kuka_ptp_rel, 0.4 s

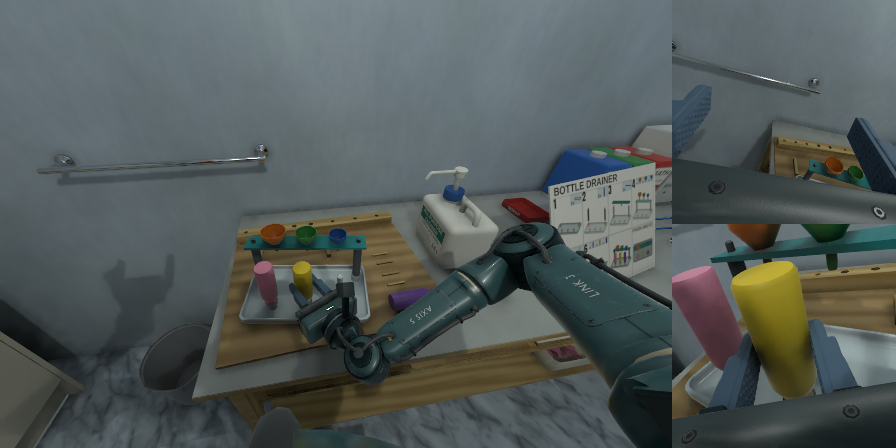R joints 74 29 -122 118 -35 -76 -65, 469 -19 97, 91 41 -10, 41 -91 0, 38. L joints 55 80 21 139 -95 89 48, 323 314 525, 98 -11 -17, -10 -99 7, 110. Torso joints 351. Base. Head -12 36. Camera 115 -18 515, 79 -17 -59, -21 -98 0

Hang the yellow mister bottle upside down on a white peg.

R: PTP_REL {A1 -0.03, A2 -0.01, A3 0.02, A4 -0.01, A5 -0.06, A6 -0.01, A7 0.02}
R: GRIP(52.3)
